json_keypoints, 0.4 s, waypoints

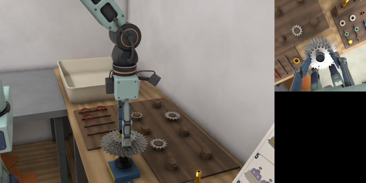R 401 -131 151, 1 -1 -100, -21 -98 1, 75. Base. Camera 171 -753 574, 36 84 -41, 93 -38 3
{"arm": {"points": [399.6, -130.3, 271.2, 410.6, -84.7, 151.0, 391.0, -177.6, 151.5]}, "base": [0.0, 0.0, 0.000]}

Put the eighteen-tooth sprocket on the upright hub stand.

{"arm": {"points": [399.6, -130.8, 271.2, 411.7, -80.3, 150.9, 390.1, -183.2, 151.5]}, "base": [-0.1, -0.1, 0.000]}
